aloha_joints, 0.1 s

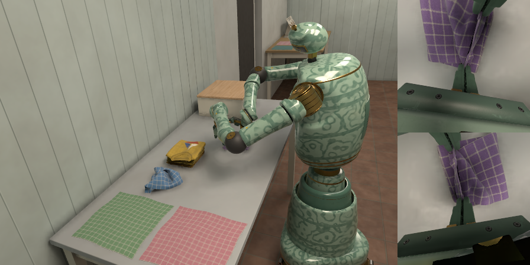R joints 103 -19 -114 85 115 -99 133, 397 99 808, 21 -23 -95, 0 -97 24, 2. L joints 68 31 -65 98 102 -105 -89, 505 95 810, 0 -25 -97, 2 97 -24, 2. Torso joints 248. Base. Camera -48 1390 1558, 43 -79 -43, -90 -44 -9
[1.190, 0.536, -1.143, 1.713, 1.788, -1.829, -1.553, 0.02, 1.799, -0.323, -1.985, 1.481, 2.000, -1.721, 2.328, 0.02, 0.248, 0.000, 0.000, 0.000]

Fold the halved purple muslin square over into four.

[1.187, 0.538, -1.135, 1.709, 1.789, -1.823, -1.564, 0.13, 1.770, -0.318, -1.959, 1.478, 1.990, -1.765, 2.347, 0.13, 0.248, 0.000, 0.000, 0.000]
